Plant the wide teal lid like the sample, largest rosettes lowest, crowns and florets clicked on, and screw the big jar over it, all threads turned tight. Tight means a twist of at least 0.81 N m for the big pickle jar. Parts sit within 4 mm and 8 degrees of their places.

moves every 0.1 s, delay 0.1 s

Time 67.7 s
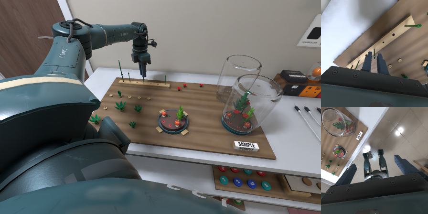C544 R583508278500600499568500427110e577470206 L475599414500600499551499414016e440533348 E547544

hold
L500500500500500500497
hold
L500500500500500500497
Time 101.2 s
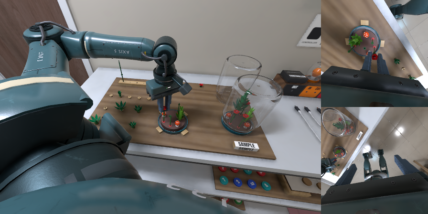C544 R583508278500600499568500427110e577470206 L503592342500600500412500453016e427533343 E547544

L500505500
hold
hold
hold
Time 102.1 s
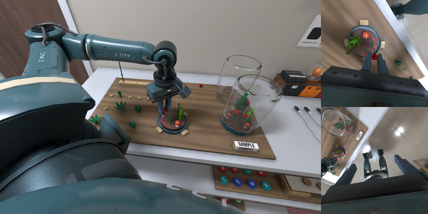C544 R583508278500600500568500427110e577470206 L503595342500600501412500453016e427534343 E547544

L499508500
hold
hold
hold
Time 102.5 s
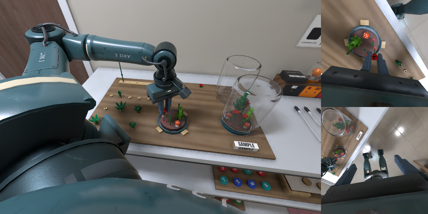C544 R583508278500600500568500427110e577470206 L503595342501600501412501453016e427534343 E547544

hold
hold
L499507500499500501505
hold
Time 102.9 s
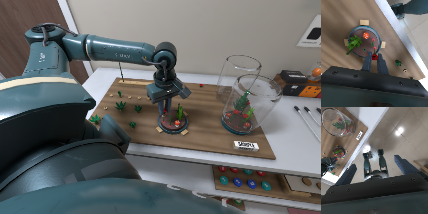C544 R583508278500600500568500427110e577470206 L503595342501600501412501453016e427534343 E547544

hold
hold
L498506500499500500490
L499502500
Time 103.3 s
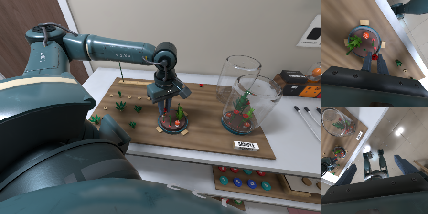C544 R583508278500600500568500427110e577470206 L503595343500600501412501453016e428534344 E547544

L500499499499500501510
hold
L500499500
L500499500e501497500
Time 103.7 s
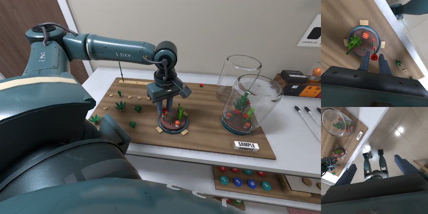C544 R583508278500600499568500427110e577470206 L503595342500600500412500453025e428534343 E547544

L500498500e501496500
L501491501e501497500
L501485504500500500503e501497500
L507485519e507494503
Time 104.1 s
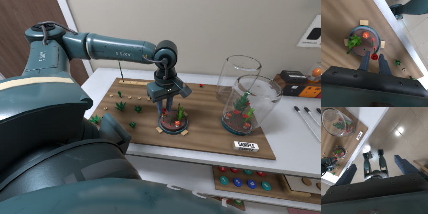C544 R583508278500600499568500427110e577470206 L503593342500600500412500453025e428533343 E547544

L513490536e513493506
L516498545e519494508
L517505547
L517510547
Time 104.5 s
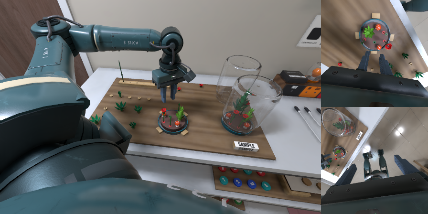C544 R583508278500600499568500427110e577470206 L509589358500600499412499453028e436530347 E547544

L516513547
L517515547
L517516547
L517517546
